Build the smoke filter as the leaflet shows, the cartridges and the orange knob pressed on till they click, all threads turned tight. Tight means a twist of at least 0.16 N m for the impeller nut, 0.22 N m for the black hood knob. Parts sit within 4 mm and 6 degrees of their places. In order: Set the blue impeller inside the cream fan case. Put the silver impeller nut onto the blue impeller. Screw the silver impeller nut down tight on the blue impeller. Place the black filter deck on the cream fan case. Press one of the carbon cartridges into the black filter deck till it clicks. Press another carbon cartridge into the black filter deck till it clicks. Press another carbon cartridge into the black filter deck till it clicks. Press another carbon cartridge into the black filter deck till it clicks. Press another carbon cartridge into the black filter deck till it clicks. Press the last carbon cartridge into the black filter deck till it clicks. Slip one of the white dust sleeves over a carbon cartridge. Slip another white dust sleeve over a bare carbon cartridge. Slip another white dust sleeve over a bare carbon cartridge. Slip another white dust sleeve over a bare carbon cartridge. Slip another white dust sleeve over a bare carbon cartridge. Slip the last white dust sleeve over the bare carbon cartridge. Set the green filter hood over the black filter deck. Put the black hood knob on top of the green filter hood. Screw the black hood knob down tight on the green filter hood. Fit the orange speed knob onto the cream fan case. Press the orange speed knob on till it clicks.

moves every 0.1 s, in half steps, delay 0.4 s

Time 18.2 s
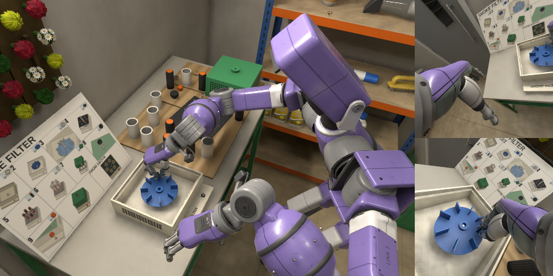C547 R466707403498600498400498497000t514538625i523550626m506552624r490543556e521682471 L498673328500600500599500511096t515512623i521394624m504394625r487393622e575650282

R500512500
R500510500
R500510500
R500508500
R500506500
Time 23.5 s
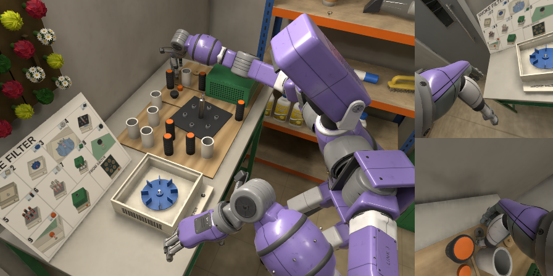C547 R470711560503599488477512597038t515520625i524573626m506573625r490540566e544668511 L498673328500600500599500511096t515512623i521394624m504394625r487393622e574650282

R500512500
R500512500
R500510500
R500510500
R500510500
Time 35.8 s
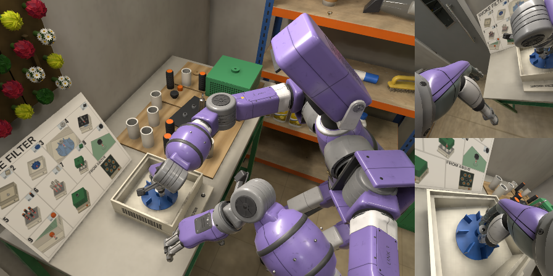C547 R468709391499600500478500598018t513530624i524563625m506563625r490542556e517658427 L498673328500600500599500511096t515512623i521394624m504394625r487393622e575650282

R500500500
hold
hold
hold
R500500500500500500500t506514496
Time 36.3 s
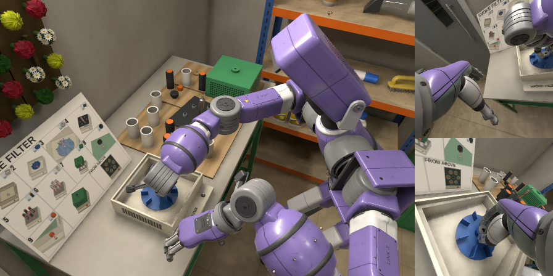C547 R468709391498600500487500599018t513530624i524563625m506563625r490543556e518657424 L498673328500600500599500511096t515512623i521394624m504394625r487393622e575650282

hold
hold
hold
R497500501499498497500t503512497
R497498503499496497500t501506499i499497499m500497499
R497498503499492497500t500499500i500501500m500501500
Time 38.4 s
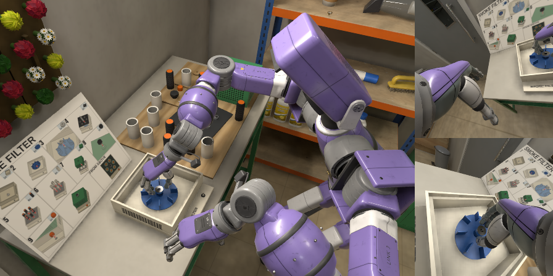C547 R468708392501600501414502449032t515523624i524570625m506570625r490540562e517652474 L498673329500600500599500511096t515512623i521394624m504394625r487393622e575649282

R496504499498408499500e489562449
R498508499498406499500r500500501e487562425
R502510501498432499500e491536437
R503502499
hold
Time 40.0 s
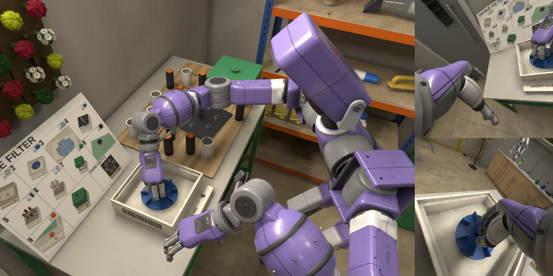C547 R468709391501600500514500401029t515525624i524569625m506569625r490540566e515666463 L498673328500600500599500511096t515512623i521394624m504394625r487393622e575650282

R499500502500544500500t500503499i499499500m500498499
R499500502500576500500t501510497i499497499m500496498r500500498
R501500503500592500500t501516495i498494498m499493497r500500497
R503500499497592501500i499492497
R501500498497592501500t503514496i499491497m499492497r500500497
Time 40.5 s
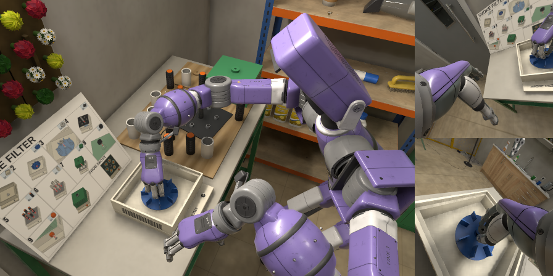C547 R468709391501600500503500400021t515528625i524564626m506564626r490540566e516666467 L498673328500600500599500511096t515512623i521394624m504394625r487393622e575650282

R501498498500596500500m500493498r500500497
R501498498500598500500
R501500498499604502500m500494498r500500497
R499500497499614502500
R499498497500622500500t503515496r500501497e481504401
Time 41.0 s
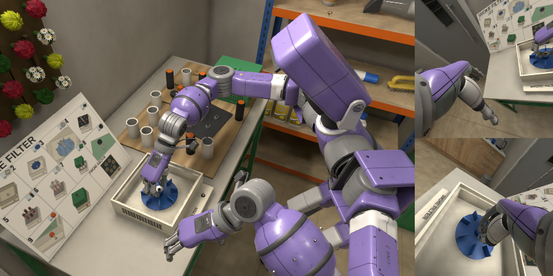C547 R468709392500600499436500423018t514531624i524564625m506562625r490540563e518663476 L498673328500600500599500511096t515512623i521394624m504394625r487393622e575650282

R499498497500624500500
R499500497502624501500e493494380
R499502497503624499500t505516495i499494498m500496498r500501498e498464371
R499500497503620499500e508444375
R498498499502610501500e517456385
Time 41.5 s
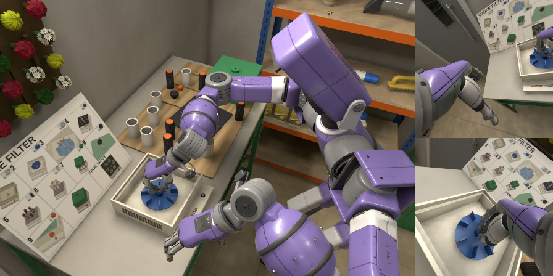C547 R468709392500600498400500510018t514530624i524563625m506561625r490540559e515663463 L498673329500600500599500511096t515512623i521394624m504394625r487393622e575650282

R498498499502598501500t506516496m500495498r500501499
R497498501502564501500
hold
R497498501500506500500
hold
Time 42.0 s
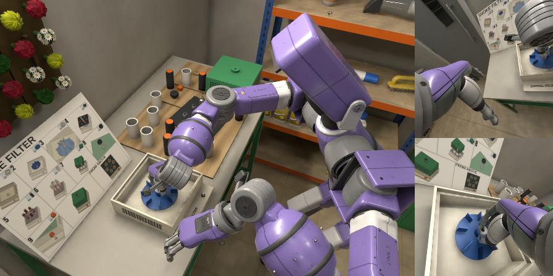C547 R468709391499600499460500592018t513530624i524563625m506562625r490542556e516656433 L498673328500600500599500511096t515512623i521394624m504394625r487393622e575650282

R500500500500500500500t507516495i498494498
hold
hold
R497500501
Rt505514496
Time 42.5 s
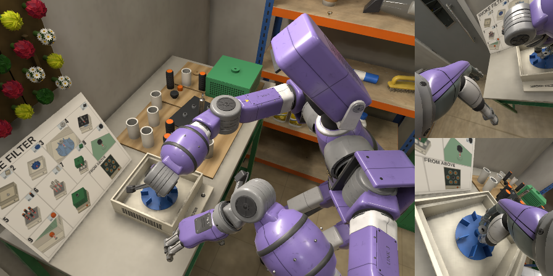C547 R468709391498600500488500599018t513530624i524563625m506562625r490543556e518657424 L498673328500600500599500511096t515512623i521394624m504394625r487393622e575650282

R497500503501498498500t502506498i500497499m500498499
R495498502501496498500t500499500i500501500m500501500
R495498502501492498500t500499500
R497500503499488497500t501499500i500502500m500502500
R497496501499460497500t501499500i500503500m500502500
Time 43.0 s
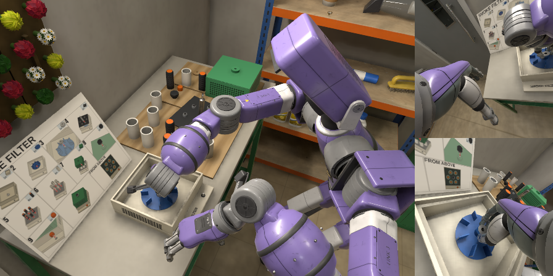C547 R468709391498600500487499599018t514530624i523564625m506562625r490543556e518657424 L498673328500600500599500511096t515512623i521394624m504394625r487393622e575650282

R497492501499420497500t501498500i500505500m500504500e478466583
R497492503499394497500t501496500m500506500r500498504e478456605
R501496503501384496500t501496500r500497506e487462610
R502498501501378498500t501497500r500498508
R502500501499376497500
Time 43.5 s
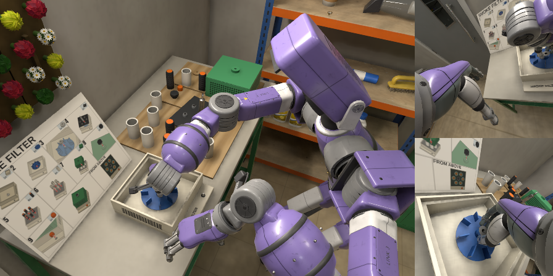C547 R467709391499600500473500596024t514527624i523566625m506565625r490543556e517656428 L498673328500600500599500511096t515512623i521394624m504394625r487393622e575650282

R502502501499376497500t500501500m501500500r500500504
R502500501498376499500r500500503
R500500500498384499500e517506581
R497500501498398499500
R497498501498408499500
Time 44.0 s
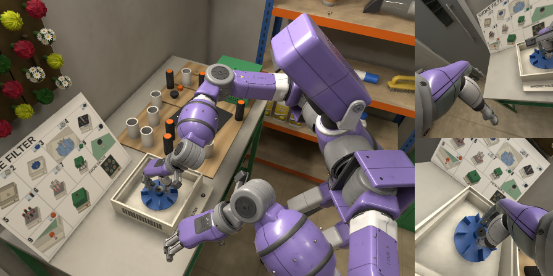C547 R467708392501600500401501515033t515522624i523570625m506571625r490540564e515649462 L498673328500600500599500511096t515512623i521394624m504394625r487393622e575650282

R497500501498412499500
R496498499498414499500
R498500499498416499500
R499504497498410499500e491560460
R498508499498402499500e489568432
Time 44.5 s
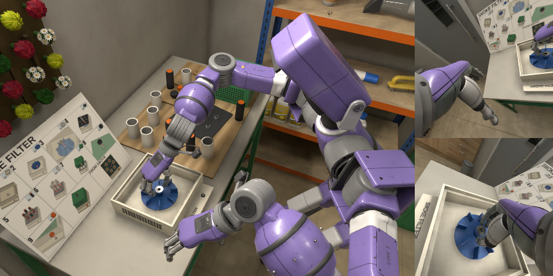C547 R468708392501600501426501433032t515523624i523570625m507570625r490540566e518651475 L498673328500600500599500511096t515512623i521394624m504394625r487393622e575650282

R500510500498422499500e490544430
R503504499498460499500
hold
hold
hold
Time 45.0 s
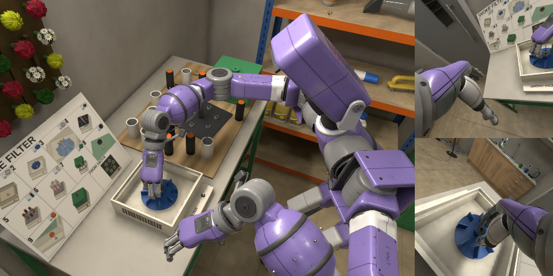C547 R467708392500600500498500400032t515523624i523570625m507570625r490540566e516664468 L498673328500600500599500511096t515512623i521394624m504394625r487393622e574650282

hold
R499502497502502501500t500503500i501499500m500498500
R501502498502506501500t500505500i501497500m500495500
R501502498500508500500
R500500500500508500500t500504500i500497500m500495500
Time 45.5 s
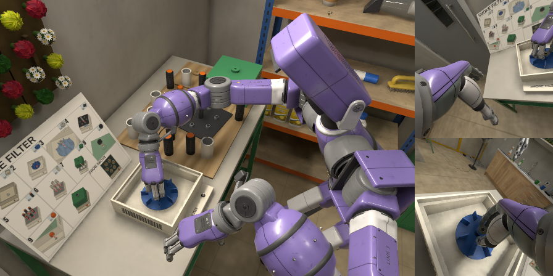C547 R467709392501600499515499401032t515523624i523570625m507570625r490540566e515665463 L498673328500600500599500511096t515512623i521394624m504394625r487393622e575650282

R500500500500506500500t500504500i500497500m500495500
R500500500500512500500t500499500i500497501m500495500
R500500500500542500500i500497501m500495500
R499500502500574500500i500496501m500501500
R501500503499588502500i500494500
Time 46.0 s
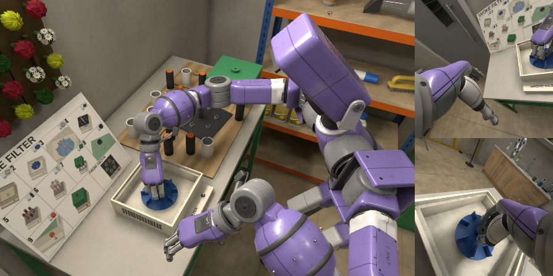C547 R467709391500600500510500400022t515528625i524566625m507564625r490540566e516665464 L498673328500600500599500511096t515512623i521394624m504394625r487393622e575650282

R502500501499592502500t500503499i499497499m500497499
R500500500497592501500t501509498i499495498m499493498r500500499
R497500501497594501500t501514496i498493497m499491497r500500497
R499500502499598502500t502517496i498491497m499492497
R500500500500604500500t502516496r500500497
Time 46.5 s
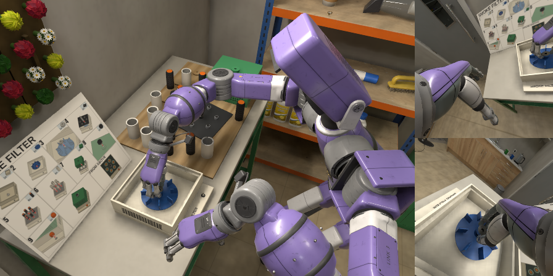C547 R468709391500600500458500409022t515526624i525563626m507564626r490540566e518664473 L498673328500600500599500511096t515512623i521394624m504394625r487393622e575650282

R501500498500614500500r500500497
R499500497499620502500e482498406
R499500497499622502500r500500497
R499500497502624501500e493498380
R499502497503622499500t504516496i499493498r500501497e501472377
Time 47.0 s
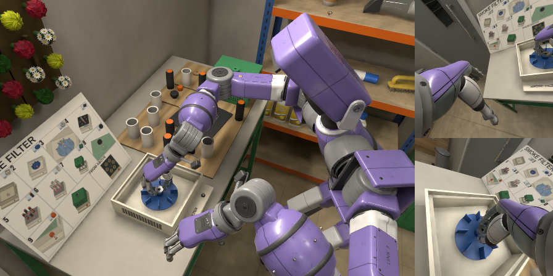C547 R468709391500600500401500486018t514529624i524562625m506561625r490540562e516663467 L498673328500600500599500511096t515512623i521394624m504394625r487393622e575650282

R501502498502618501500e509448378
R498500499501606503500e518458387
R498498499500598500500t506516496r500501498
R498500499500568500500
R498500499500532500500
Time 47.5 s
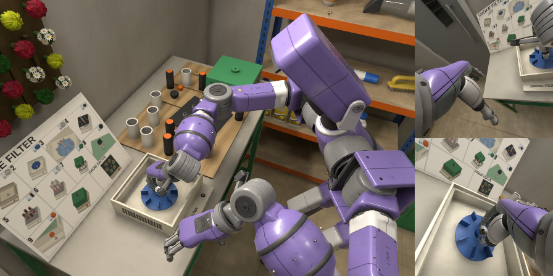C547 R468710391499600501442499582018t512528624i524561625m506561625r490541558e515657438 L498672328500600500599500511096t515512623i521394624m504394625r487393622e574650282

R498500499r500501499
hold
R500500500500500500500
hold
hold
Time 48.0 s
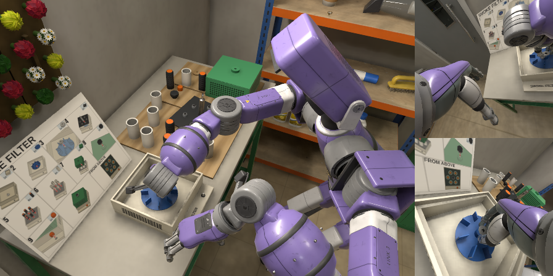C547 R468709391499600502488498599018t512528624i524562625m506561625r490542556e519657423 L498673328500600500599500511096t515512623i521394624m504394625r487393622e575650282

hold
hold
R500500500500500500500
hold
hold
hold
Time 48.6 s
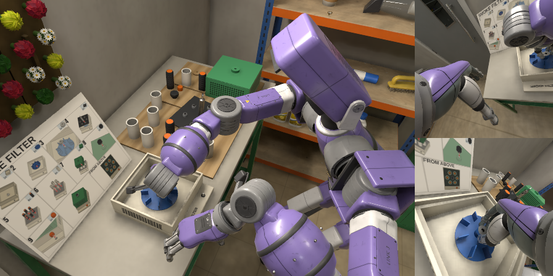C547 R468709391498600502488498599018t513528624i524562625m506561625r490543556e519657423 L498673328500600500599500511096t515512623i521394624m504394625r487393622e575650282

R496500499499496497500t503510497i499495498m500496498
R496500499497492497500t500502500i500499500m500499500
R496500499499488497500t500499500i500501500m500501500
R496500499498480499500t500498500i500501500m500501500
R496496499497448497500t501498500i500502500m500502500
R496490499498414495500t501498500i500503500m500502500e477460585
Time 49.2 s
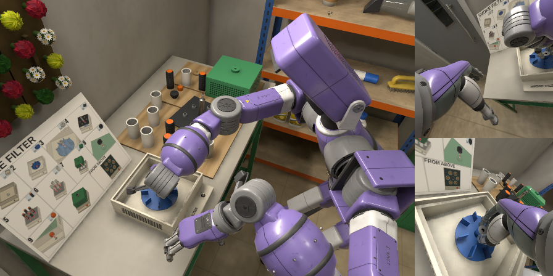C547 R468709391498600502486498599019t514528624i524563626m506561625r490543556e519657424 L498673328500600500599500511096t515512623i521394624m504394625r487393622e575650282

R498492499498394495500t501495500i500507500m500507499r500499503e482452606
R502498501499382497500t501497500m500507499r500498506e487472617
R502502501499380497500r500497507
R502500501499378497500t501501500m501502500r500499506
R500500500498380499500r500500504e511498609
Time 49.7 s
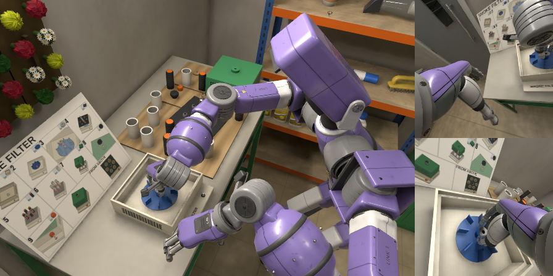C547 R467708391499600500443499582025t514525624i524565626m506564626r490543556e515653434 L498673328500600500599500511096t515512623i521394624m504394625r487393622e575650282

R500500500498378499500r500500503
R500498500498386499500
R500498500498402499500e513512552
R497500501498410499500
R496500499496414499500
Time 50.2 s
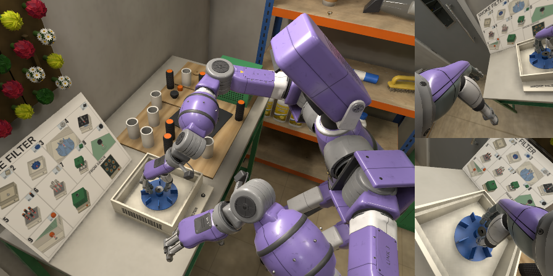C547 R467708391500600501401500487033t515523624i524571626m506571625r490540564e515649463 L498673328500600500599500511096t515512623i521394624m504394625r487393622e575650282

R496500499496418499500
R497500501498414499500
R498502499500410500500e493558457
R499508497500402500500e488566423
R503512499498424499500e490540430
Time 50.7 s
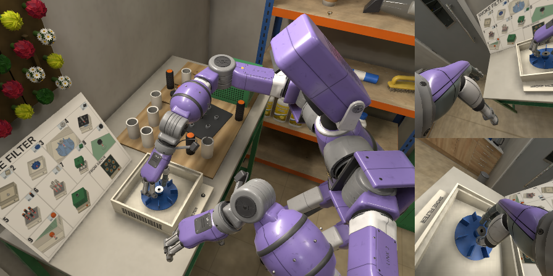C547 R468708391500600501446501416032t515523624i524571626m507571625r490540566e518653475 L498673328500600500599500511096t515512623i521394624m504394625r487393622e574650282

R503508499498462499500
hold
hold
Ri500498500
R500500500500504500500t500505500i500494500m500495500
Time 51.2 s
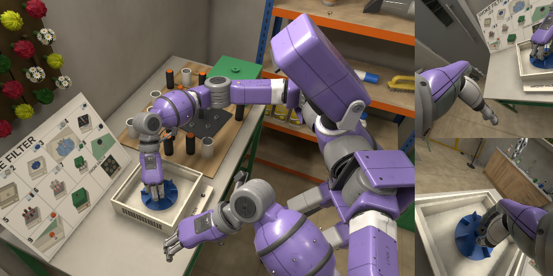C547 R467709391500600499516499401032t515523624i524571626m507571625r490540566e515665463 L498673328500600500599500511096t515512623i521394624m504394625r487393622e575650282

R501498503500506500500
R501500503500508500500t500505500i500494500m500495500
R499500502502508501500t500504500i500494500m500495500
R500500500500508500500t500499500i500493500m500495500
R500500500500512500500t500499500i500499499m500495500
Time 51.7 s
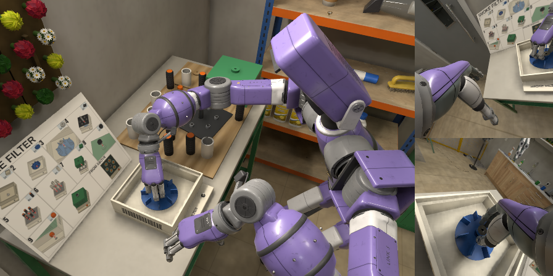C547 R468709391500600499515499401025t515527624i524566626m507567625r490540566e515665463 L498673328500600500599500511096t515512623i521394624m504394625r487393622e575650282

R499502502500542500500t500502500i499497499m500499500
R499502502502574501500t501509498i499494498m500498499
R501500503500592500500t502515496i499491498m499496498r500500497e511478557
R502500501500594500500t502518495i498489497m499492497
R500500500499592502500t503517495e505486521
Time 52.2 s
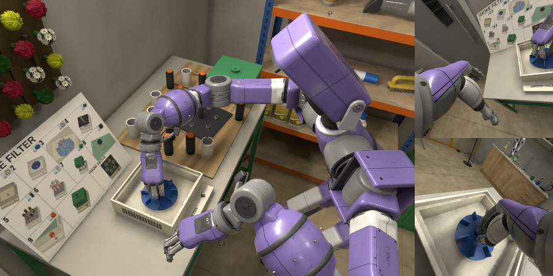C547 R468709391500600500505500400021t515526625i524563626m507562626r490540566e516666465 L498673328500600500599500511096t515512623i521394624m504394625r487393622e575650282

R500500500499596502500m500492497r500500497
R500500500499600502500
R500500500499604502500i498489497r500500497
R501500498499614502500e482496427
R499500497502622501500r500501497
